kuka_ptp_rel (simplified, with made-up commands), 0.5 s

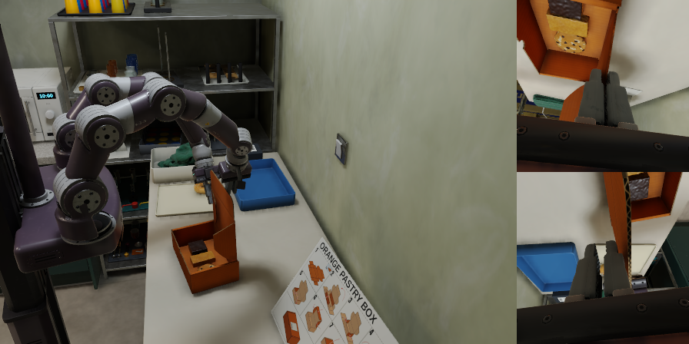R joints -10 26 37 72 31 46 -102, 501 -27 1105, 0 38 -92, -100 1 0, 10. L joints 7 43 39 72 54 46 -142, 479 109 986, 0 -59 -81, 100 0 -1, 7. Torso joints 869. Base. Camera 98 -1112 1803, 37 80 -48, 91 -41 2

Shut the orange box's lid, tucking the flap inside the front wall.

R: PTP_REL {A1 -9.30, A2 -3.17, A3 -0.74, A4 5.03, A5 -13.19, A6 -4.01, A7 18.22}
R: GRIP(18.3)
L: PTP_REL {A1 0.03, A2 0.09, A3 -0.06, A4 -0.07, A5 -0.04, A6 0.05, A7 0.03}
L: GRIP(0.0)
